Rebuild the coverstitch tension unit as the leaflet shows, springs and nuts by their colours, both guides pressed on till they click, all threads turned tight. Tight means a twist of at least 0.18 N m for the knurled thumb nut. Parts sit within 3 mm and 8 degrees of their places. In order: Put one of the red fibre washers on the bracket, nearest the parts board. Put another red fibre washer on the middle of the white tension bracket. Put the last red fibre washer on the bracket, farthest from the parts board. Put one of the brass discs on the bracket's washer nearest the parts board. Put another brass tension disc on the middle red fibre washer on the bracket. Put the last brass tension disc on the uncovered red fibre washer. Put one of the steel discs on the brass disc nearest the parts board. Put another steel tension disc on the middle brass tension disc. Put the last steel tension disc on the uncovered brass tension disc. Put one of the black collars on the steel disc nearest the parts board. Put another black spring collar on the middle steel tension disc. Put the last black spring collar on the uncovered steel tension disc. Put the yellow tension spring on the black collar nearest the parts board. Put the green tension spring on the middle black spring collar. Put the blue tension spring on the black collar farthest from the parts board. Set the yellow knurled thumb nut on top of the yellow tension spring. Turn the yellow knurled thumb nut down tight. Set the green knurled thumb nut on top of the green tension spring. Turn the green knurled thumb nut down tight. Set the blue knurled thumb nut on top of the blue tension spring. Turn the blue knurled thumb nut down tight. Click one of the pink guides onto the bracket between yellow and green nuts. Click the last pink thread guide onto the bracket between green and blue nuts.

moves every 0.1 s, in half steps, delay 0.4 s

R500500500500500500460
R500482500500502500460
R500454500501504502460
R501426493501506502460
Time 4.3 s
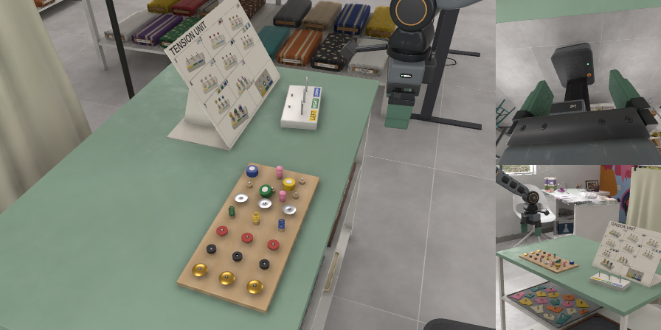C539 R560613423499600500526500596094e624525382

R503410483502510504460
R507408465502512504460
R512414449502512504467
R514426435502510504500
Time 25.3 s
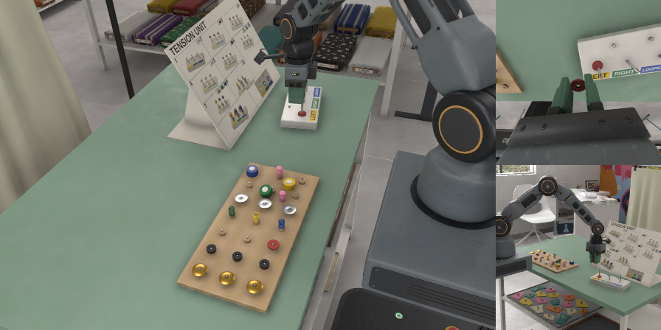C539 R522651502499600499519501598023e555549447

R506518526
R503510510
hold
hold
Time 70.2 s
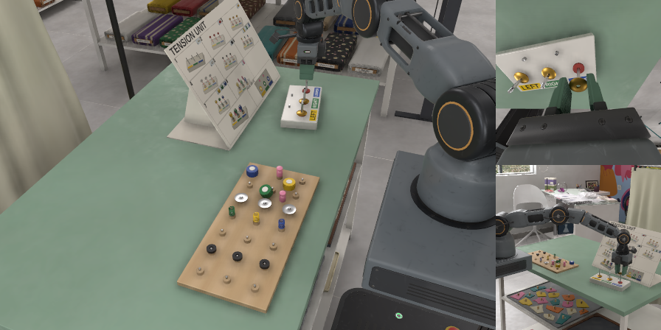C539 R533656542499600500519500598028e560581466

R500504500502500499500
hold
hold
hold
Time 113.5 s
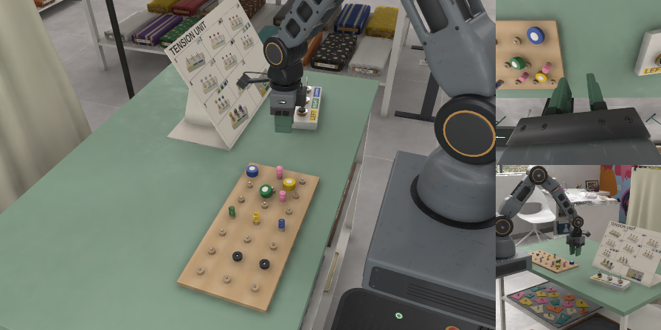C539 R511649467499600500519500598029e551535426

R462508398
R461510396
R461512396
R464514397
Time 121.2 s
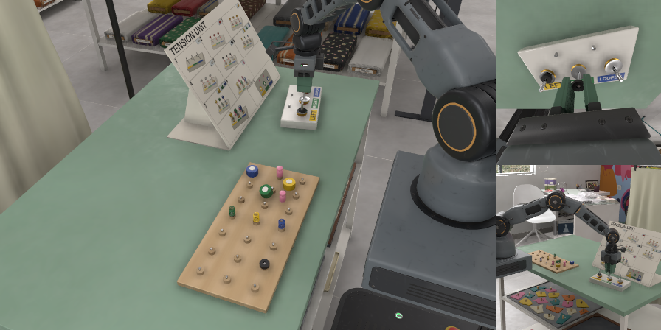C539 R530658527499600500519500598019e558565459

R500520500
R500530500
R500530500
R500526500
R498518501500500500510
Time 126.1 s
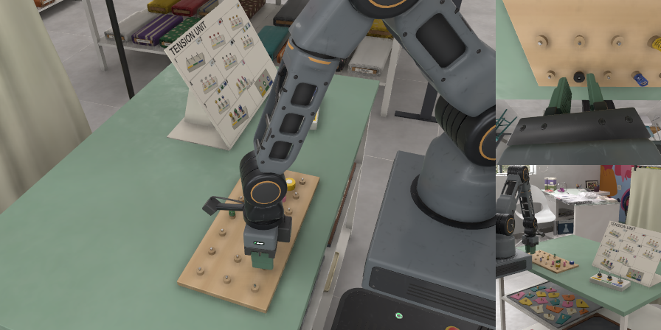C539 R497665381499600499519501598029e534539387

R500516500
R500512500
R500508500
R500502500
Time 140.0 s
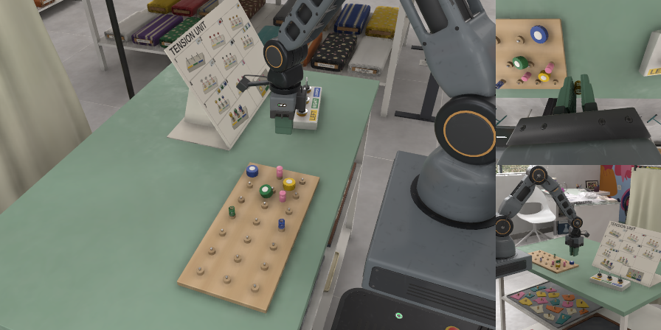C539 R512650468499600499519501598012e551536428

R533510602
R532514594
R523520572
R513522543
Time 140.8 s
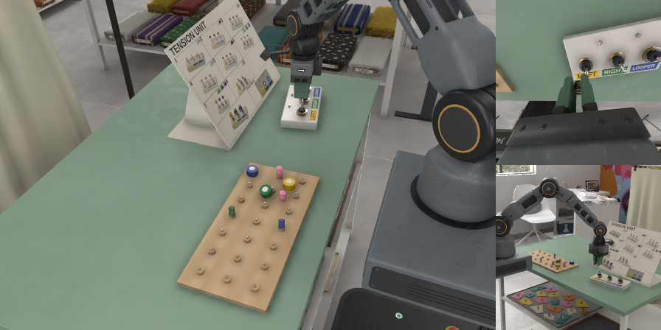C539 R526652507499600499519501598012e557551449

R500502500
R500506500
R500508500
R500510500
R500510500
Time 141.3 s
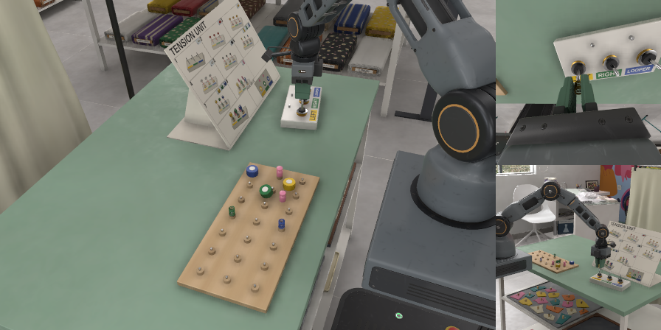C539 R527655511499600500519500598012e557553451

R500510500
hold
hold
hold
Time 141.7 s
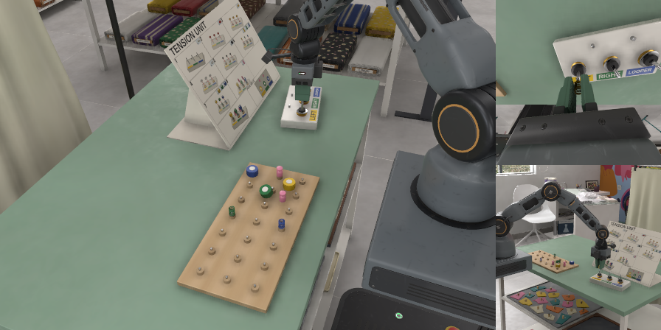C539 R527656511499600500519500598012e556554451

R500514500
R500528500
R500532500
R500524500503500501510
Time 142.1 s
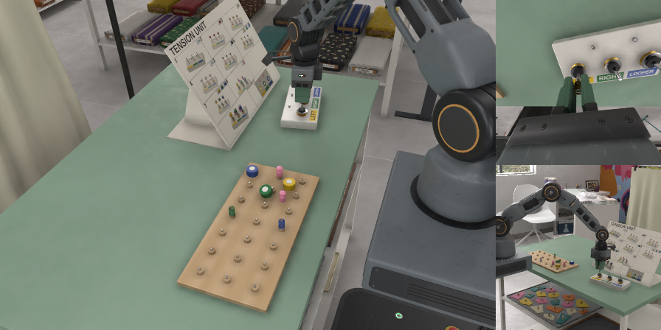C539 R527657511499600500519500598012e556554452

R500514500503500501509
hold
hold
R499494498
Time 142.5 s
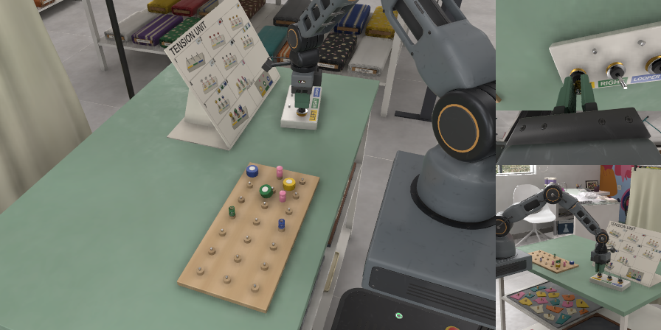C539 R527662511499600500519500598012e556557453

R498468496
R495444489
R478448457
R460468421
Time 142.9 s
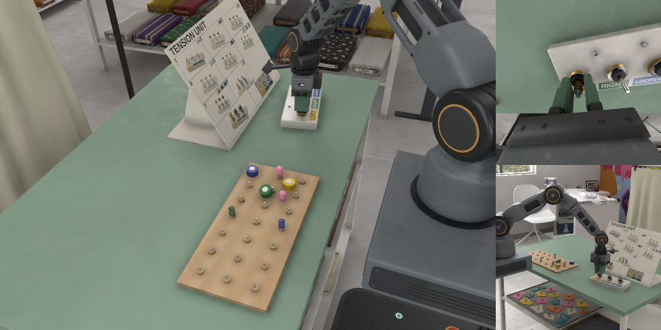C539 R527664511499600501519499598021e555558454

R451484404
R452490401497500499500
R452494401
R450496400
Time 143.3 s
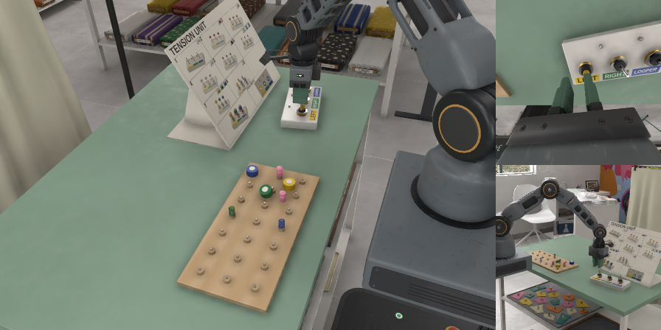C539 R524655505499600501519499598021e556551449

R450498400
R451500402
R452502401
R452502401
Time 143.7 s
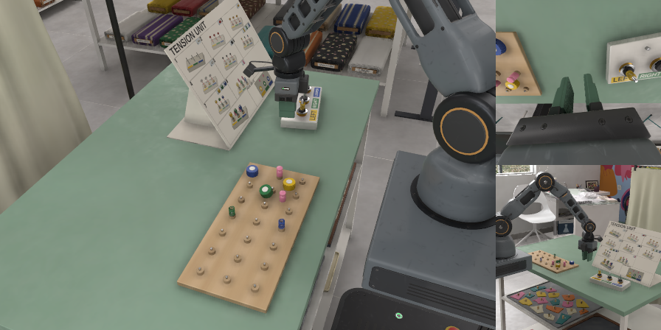C539 R514652484499600500519500598021e551543438

R451504402
R451504402
R451506402
R451508402
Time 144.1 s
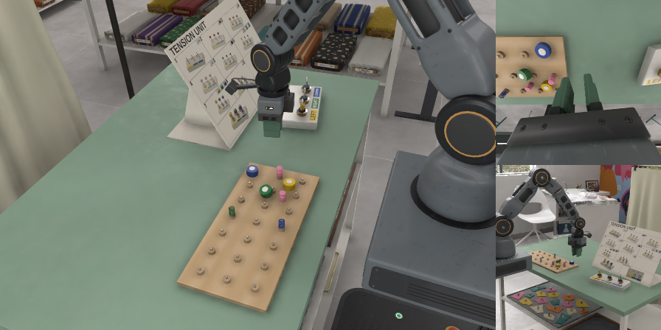C539 R505652466499600500519500598021e547539428

R451512402
R451516402
R452522405
R456526417
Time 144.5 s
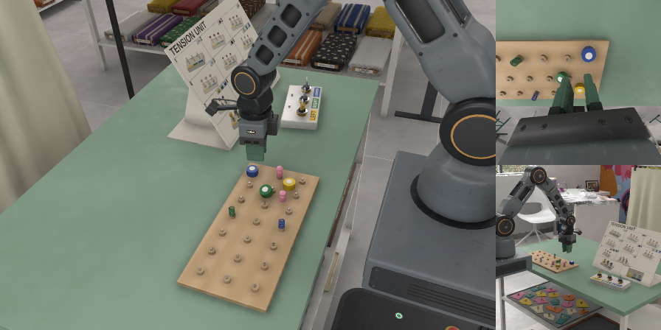C539 R495653445499600500519500598021e541538418

R469532442
R482532469
R495522489
hold
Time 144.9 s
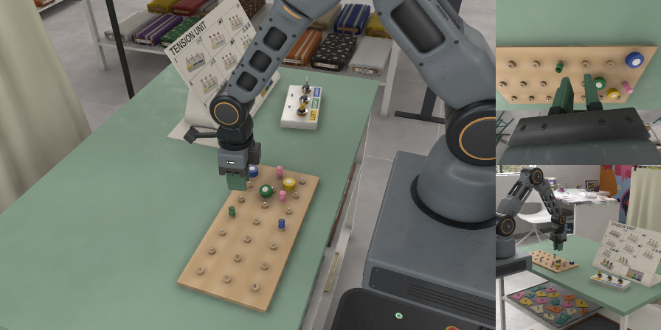C539 R484657423499600500519500598021e535540409

hold
hold
hold
R500510500
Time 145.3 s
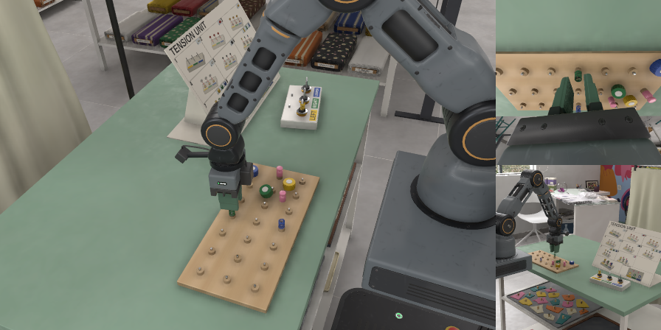C539 R480663416499600500519501598021e529544406

R500522500501500502500
R499528498
R500528500
R500522500
R500514500
R500506500
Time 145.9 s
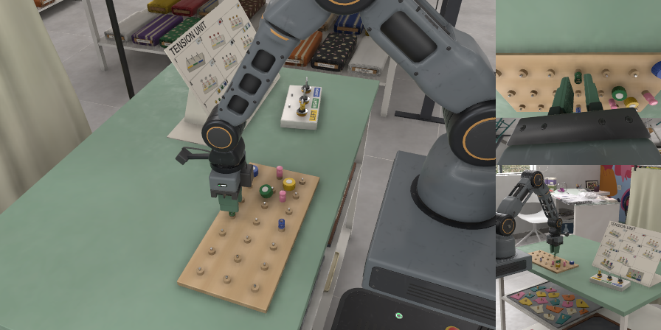C539 R480665417499600500519501598021e528545406

hold
hold
R500500500500500500488
hold
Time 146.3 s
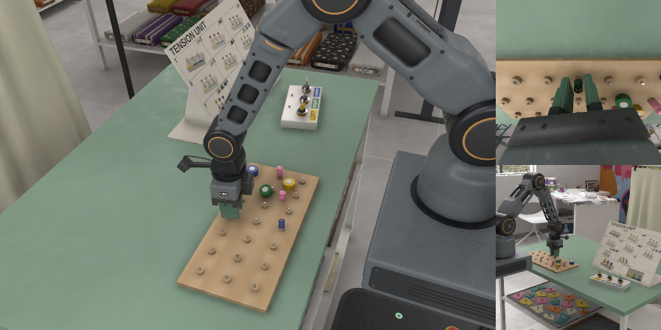C539 R480669416499600500519500598021e526548407

hold
hold
hold
hold
R500496500
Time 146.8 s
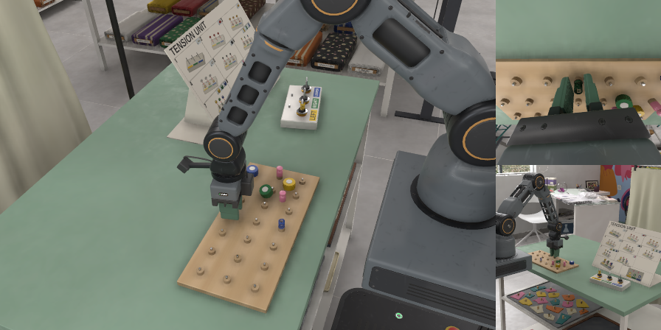C539 R480670416498600500519500598018e526548407

R502476504
R506454513
R519444542
R531446571
R542456593
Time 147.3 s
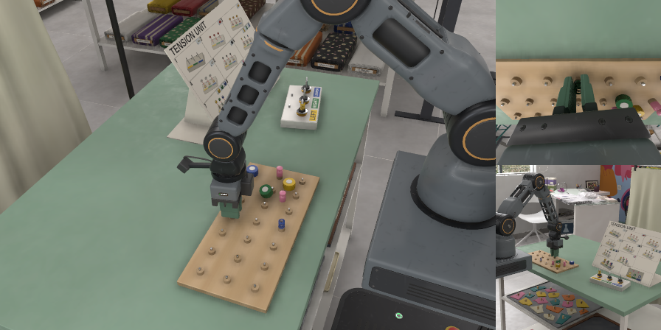C539 R480669416498600500519500598012e526548407

R545466598
R547476602
R548480604
R548484604
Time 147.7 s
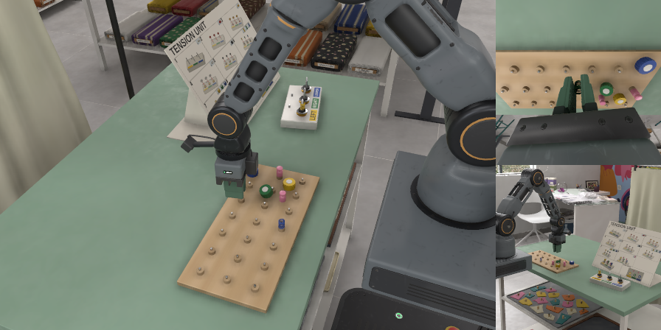C539 R484659424498600500519501598012e533541410

R548488604
R546492605
R546492605499500498500
R547494606
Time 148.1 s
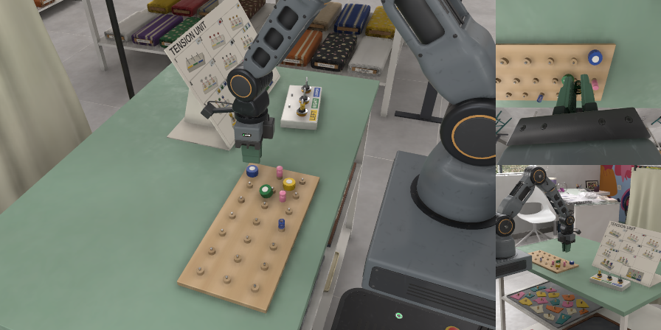C539 R493653446498600499519501598012e541538419

R547496606
R548498604
R548498604
R546500605
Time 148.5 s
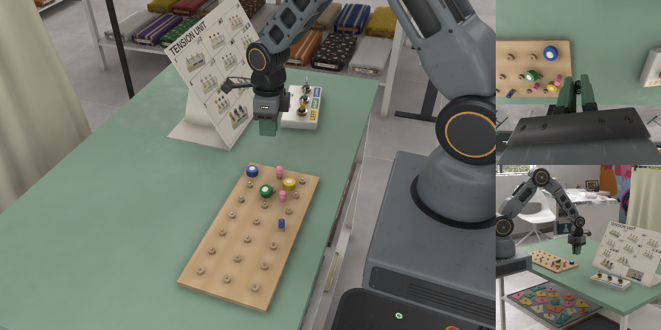C539 R503651467498600499519501598012e547539428

R547502606
R547504606
R548506604
R546508600502500499500
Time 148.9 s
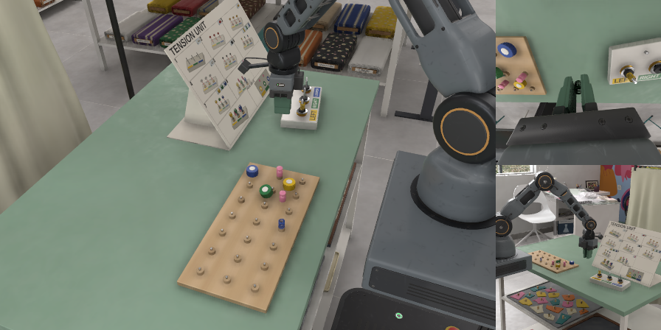C539 R512650486498600499519501598012e551544439

R540512594
R531518570
R519522542
R506516517
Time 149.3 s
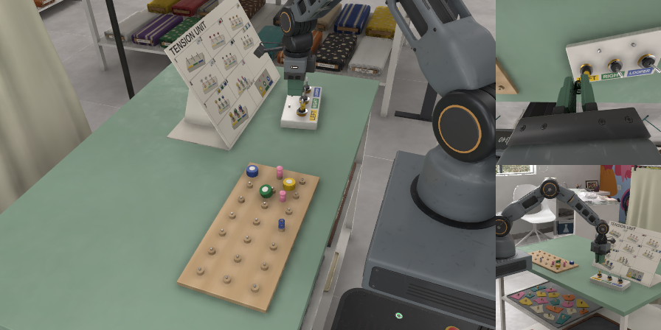C539 R523650511499600499519501598012e556552450

R501506506
hold
hold
R500502500
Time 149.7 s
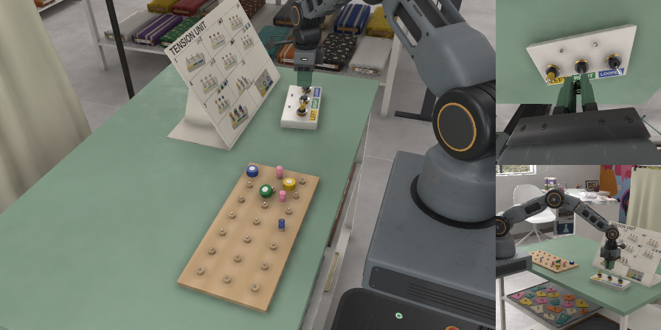C539 R530654526499600499519501598012e558562458

R500504500
R500508500
R500510500
R500510500
R500508500
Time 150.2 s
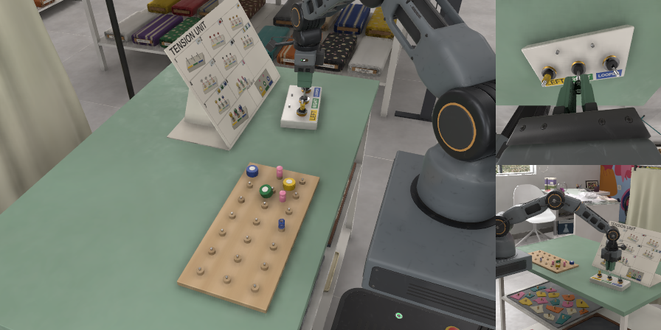C539 R530655527499600500519500598012e558563458

hold
hold
hold
R500514500
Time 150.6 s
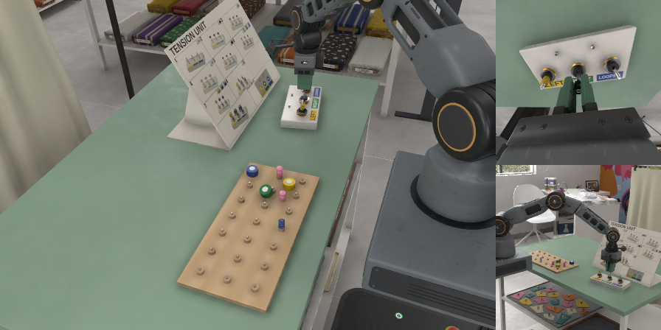C539 R530657527499600500519500598012e558564459

R500528500
R500534500
R500524500503500501510
R500514500502500499509
R500504500500500500500
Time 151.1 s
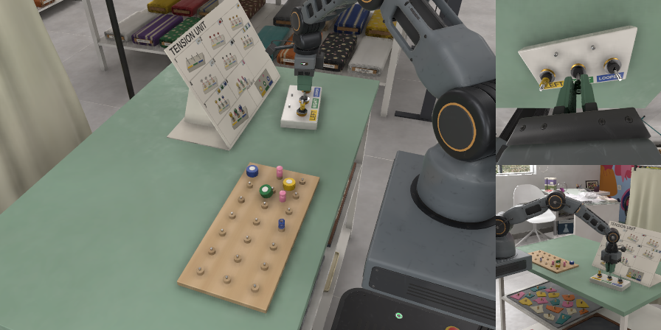C539 R530658527499600500519500598012e558565459

hold
R500494500
R499470498
R497446490
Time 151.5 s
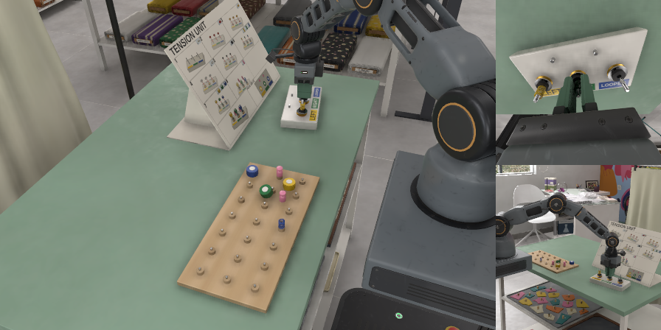C539 R530663527499600500519500598014e557568460

R491448455
R484468419
R480484398
R478490395
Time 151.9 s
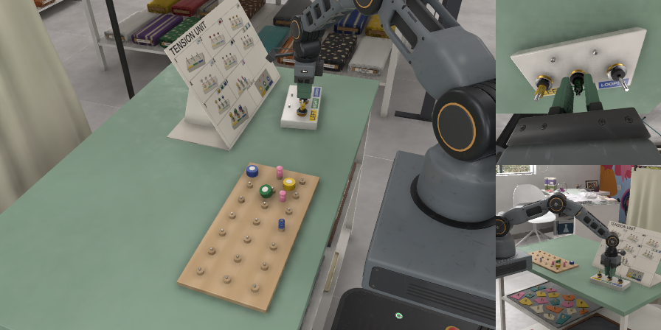C539 R530661527499600500519500598021e558567460

R478494395
R478494395
R480496394
R481498395
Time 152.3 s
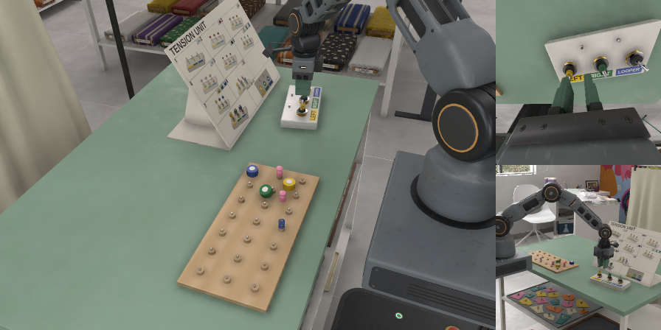C539 R527654516499600501519500598021e557553451

R479500396
R479500396
R478500395
R478502395
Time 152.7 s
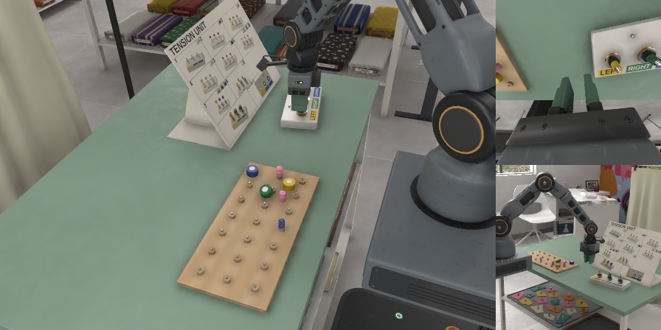C539 R523652491499600501519500598021e555542440

R479504396
R479504396
R479504396
R479506396
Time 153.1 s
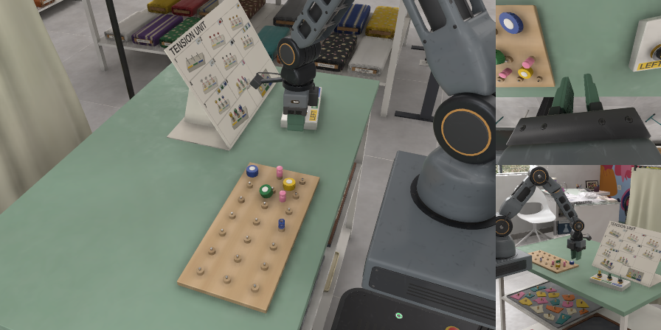C539 R519652472499600501519500598021e553536429

R479508396
R477510397
R477512397
R477514397
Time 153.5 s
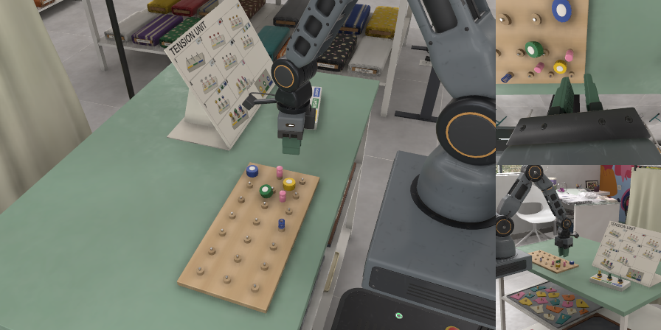C539 R514653447499600501519500598021e551532419

R480520403
R483526412
R487530439
R493530468
